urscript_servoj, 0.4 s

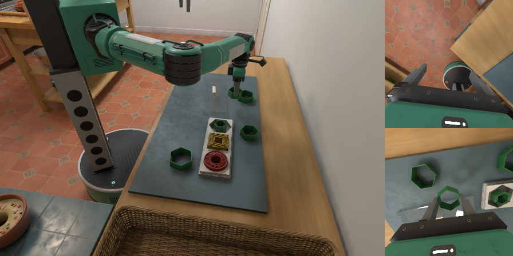R joints 101 67 -108 101 -87 82 -117, 563 -427 905, 0 0 -100, -50 -87 0, 53. L joints 110 50 -95 95 104 -98 46, 602 293 1080, 0 0 -100, 0 -100 0, 110. Torso joints 580. Base. Camera 42 -1161 1448, 29 69 -66, 92 -39 0
servoj([1.7616, 1.1712, -1.8767, 1.7683, -1.5271, 1.4260, -2.0350]) # right
rq_move(132) # right
servoj([1.9170, 0.8656, -1.6658, 1.6572, 1.8092, -1.7175, 0.7989]) # left
rq_move(0) # left
set_torso([0.580])
set_base([0.000, 0.000, 0.0000])

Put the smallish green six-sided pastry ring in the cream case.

servoj([1.7733, 1.4322, -1.8594, 1.9004, -1.5712, 1.4830, -2.1231]) # right
rq_move(146) # right
servoj([1.9165, 0.8648, -1.6664, 1.6558, 1.8083, -1.7174, 0.7981]) # left
set_base([0.000, 0.000, -0.0001])
